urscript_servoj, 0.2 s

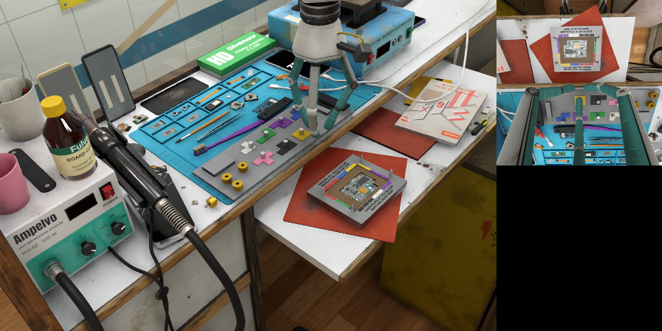R joints 154 22 -126 83 -52 79 167, 666 -45 828, 0 0 -100, 52 86 0, 23, tips 0 -17 199, 16 9 200, -16 9 200. Torso joints 77. Base. Camera 236 498 1339, 57 -49 -65, -70 -71 -8
servoj([2.6816, 0.3803, -2.2051, 1.4461, -0.9016, 1.3713, 2.9062])
rq_move(221)
set_thumb([0.000, -0.017, 0.199])
set_index([0.016, 0.009, 0.200])
set_middle([-0.016, 0.009, 0.200])
set_torso([0.077])
set_base([0.000, 0.000, 0.0000])

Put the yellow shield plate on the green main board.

servoj([2.6180, 0.3415, -2.2009, 1.3164, -0.9125, 1.3859, 2.8243])
rq_move(246)
set_thumb([0.000, -0.009, 0.196])
set_index([0.006, 0.003, 0.196])
set_middle([-0.005, 0.003, 0.196])
set_base([0.000, 0.000, 0.0002])
